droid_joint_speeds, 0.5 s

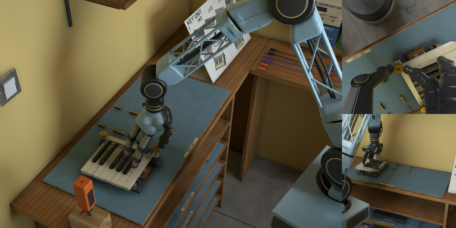R joints 5 30 35 110 -22 47 -33, 627 231 102, 0 1 -100, 26 96 1, 21, tips 0 -24 176, 30 99 175, 0 20 178, -30 94 176. Torso joints 445. Camera -124 1021 1223, 49 -57 -67, -76 -65 0

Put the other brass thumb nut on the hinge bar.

[-0.01, 0.03, -0.02, 0.01, -0.02, -0.04, 0.02, 0.96, 0.000, 0.000, 0.000, 0.000, 0.000, 0.000, 0.000, 0.000, 0.000, 0.000, 0.000, 0.000, 0.000]
